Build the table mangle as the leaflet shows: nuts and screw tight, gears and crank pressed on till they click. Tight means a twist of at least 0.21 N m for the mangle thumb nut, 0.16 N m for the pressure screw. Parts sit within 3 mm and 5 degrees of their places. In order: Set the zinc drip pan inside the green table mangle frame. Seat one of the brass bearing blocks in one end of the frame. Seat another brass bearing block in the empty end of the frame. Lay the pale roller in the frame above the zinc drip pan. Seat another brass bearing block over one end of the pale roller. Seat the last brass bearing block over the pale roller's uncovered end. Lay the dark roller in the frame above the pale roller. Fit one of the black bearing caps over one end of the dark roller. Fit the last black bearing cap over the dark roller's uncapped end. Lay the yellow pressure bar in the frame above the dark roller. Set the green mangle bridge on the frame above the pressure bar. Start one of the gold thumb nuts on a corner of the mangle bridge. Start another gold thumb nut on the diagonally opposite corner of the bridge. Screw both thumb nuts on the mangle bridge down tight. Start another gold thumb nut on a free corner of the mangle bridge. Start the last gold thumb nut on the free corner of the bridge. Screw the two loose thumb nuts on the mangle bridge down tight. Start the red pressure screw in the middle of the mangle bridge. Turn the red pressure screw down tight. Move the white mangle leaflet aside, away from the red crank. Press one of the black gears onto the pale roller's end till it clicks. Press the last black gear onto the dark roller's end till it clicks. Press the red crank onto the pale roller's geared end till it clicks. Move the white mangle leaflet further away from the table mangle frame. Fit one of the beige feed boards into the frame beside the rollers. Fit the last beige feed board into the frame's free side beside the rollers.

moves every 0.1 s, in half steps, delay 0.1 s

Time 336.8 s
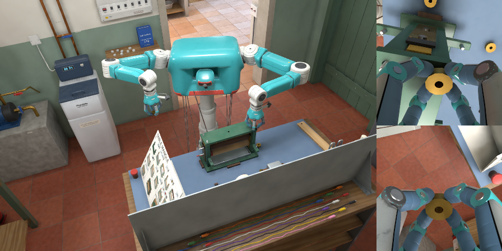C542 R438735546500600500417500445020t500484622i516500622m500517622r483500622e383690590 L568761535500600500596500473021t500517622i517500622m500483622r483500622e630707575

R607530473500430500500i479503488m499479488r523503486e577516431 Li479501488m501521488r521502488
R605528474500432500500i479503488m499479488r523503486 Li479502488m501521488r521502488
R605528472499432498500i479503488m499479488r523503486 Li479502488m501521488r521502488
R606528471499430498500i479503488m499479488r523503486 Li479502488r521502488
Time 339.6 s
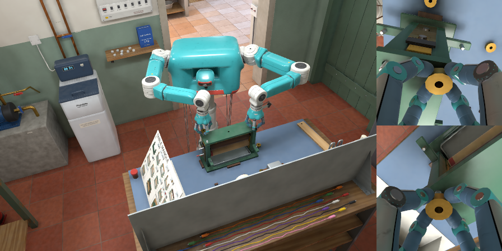C542 R499757527500600500542500409020t500484622i516500622m500517622r483500622e437704562 L568761535500600500596500473021t500517622i517500622m500483622r483500622e630707575

Ri479503488m499479488r523503486 Li479502488r521502488
Ri479503488m499479488r523503486 Li479502488r521502488
Ri479503488m499479488r523503486 Li479502488r521502488
R501498504i479503488m499479488r523503486 Li479502488r521502488
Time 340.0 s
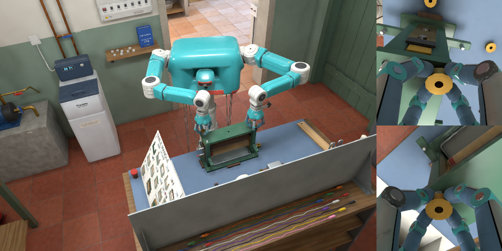C542 R499757527500600500542500409020t500484622i516500622m500517622r483500622e437704562 L568761535500600500596500473021t500517622i517500622m500483622r483500622e630707575

R501502504i479503488m499479488r523503486 Li479503488r521503488
R499506503i479503488m499479488r523503486 Li479503488r521503488
R499504503i479503488m499479488r523503486 Li479503488r521503488
R499502503i479503488m499479488r523503486 Li479503489r521503488
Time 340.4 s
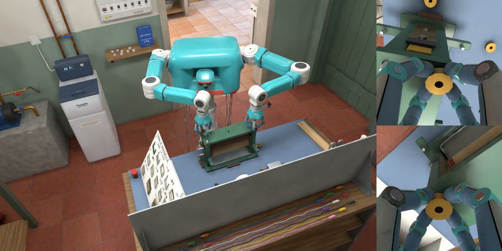C542 R499758527500600500542500409020t500484622i516500622m500517622r483500622e437704562 L568761535500600500596500473021t500517622i517500622m500483622r483500622e630707575

R499504503i479503488m499479488r523503486 Li479503489r521503488
R499506503i479503488m499479488r523503486 Li479503488r521503487
R499508503i479503488m499479488r522503487 Li480503488r521503488
Ri479503488m499479488r522503487 Li480503488r521503488
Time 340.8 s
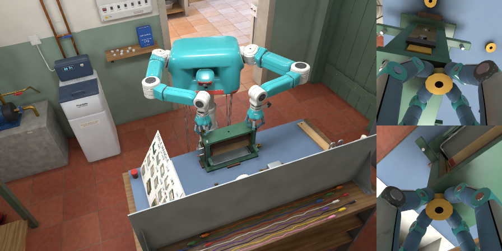C542 R499759527500600500542500409020t500484622i516500622m500517622r483500622e437705562 L568761535500600500596500473021t500517622i517500622m500483622r483500622e630707575

R501496502i479503488m499479488r522503487 L501496502i480503488r521503487
R499496503i479503488m499479488r522503487 Li480503489r521503488
Ri479503488m499479488r522503487 Li480503488r521503488
Ri479503488m499479488r522503487 Li479503488r521503488
